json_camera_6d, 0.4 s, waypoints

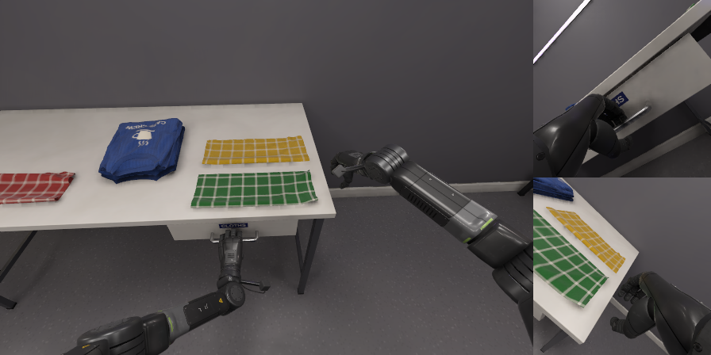R 226 1 765, -3 58 81, -22 -80 56, 40, tips 15 20 124, 21 75 125, 4 74 125, -13 75 122, -27 77 110. L -100 227 865, -3 0 100, 4 100 0, 28, tips 15 -26 124, 21 -69 126, 4 -68 125, -12 -69 122, -27 -71 109. Base. Head -3 45. Camera 1484, 0 -71 -71
{"right": {"position": [0.226, 0.001, 0.765], "rotation": [-0.974, 0.163, -0.157, -0.224, -0.798, 0.559], "gripper": 0.040, "thumb": [0.015, 0.020, 0.124], "index": [0.021, 0.075, 0.125], "middle": [0.004, 0.074, 0.125], "ring": [-0.013, 0.075, 0.122], "little": [-0.027, 0.077, 0.110]}, "left": {"position": [-0.100, 0.227, 0.865], "rotation": [0.999, -0.039, 0.034, 0.039, 0.999, 0.001], "gripper": 0.028, "thumb": [0.015, -0.026, 0.124], "index": [0.021, -0.069, 0.126], "middle": [0.004, -0.068, 0.125], "ring": [-0.012, -0.069, 0.122], "little": [-0.027, -0.071, 0.109]}, "base": [0.000, 0.000, 0.000], "head": [-0.051, 0.780]}

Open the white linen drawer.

{"right": {"position": [0.225, 0.001, 0.765], "rotation": [-0.974, 0.164, -0.156, -0.224, -0.798, 0.559], "gripper": 0.040, "thumb": [0.015, 0.020, 0.124], "index": [0.021, 0.074, 0.125], "middle": [0.004, 0.074, 0.125], "ring": [-0.013, 0.075, 0.122], "little": [-0.027, 0.077, 0.110]}, "left": {"position": [-0.100, 0.227, 0.865], "rotation": [0.999, -0.039, 0.035, 0.039, 0.999, 0.001], "gripper": 0.020, "thumb": [0.015, -0.029, 0.124], "index": [0.021, -0.064, 0.125], "middle": [0.004, -0.063, 0.125], "ring": [-0.012, -0.064, 0.122], "little": [-0.027, -0.066, 0.109]}, "base": [0.000, 0.000, 0.000], "head": [-0.051, 0.781]}
